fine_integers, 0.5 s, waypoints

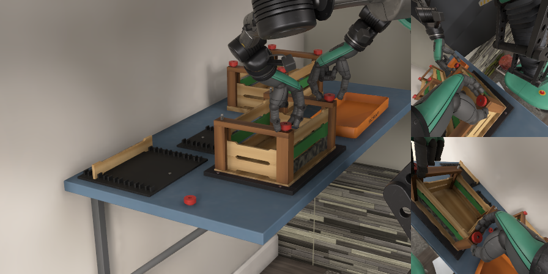R 353 -127 157, -2 0 -100, 97 25 -2, 36, tips 15 22 124, 24 73 125, 7 73 125, -10 40 66, -21 39 60. L 353 124 158, 1 1 -100, 30 95 1, 35, tips 15 -22 124, 24 -72 126, 6 -72 125, -10 -40 66, -22 -39 59. Base. Camera -284 1435 667, 51 -79 -35, -84 -54 -3
35250,-12720,15731,-19111,-24791,172,3621,1485,2155,12385,2391,7264,12539,683,7287,12539,-963,4018,6569,-2149,3882,5964,35252,12363,15780,4762,30969,109,3531,1534,-2153,12430,2394,-7191,12566,626,-7178,12527,-1020,-3981,6585,-2176,-3944,5915,0,0,0

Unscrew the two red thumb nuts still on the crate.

35418,-12762,15691,-29333,-11210,161,3610,1473,2168,12385,2393,7258,12541,675,7275,12470,-966,4009,6570,-2130,3884,5970,35299,12279,15805,20324,23859,-33,3530,1524,-2166,12430,2392,-7196,12564,570,-7128,12484,-1027,-4018,6539,-2108,-3927,5831,16,-3,2
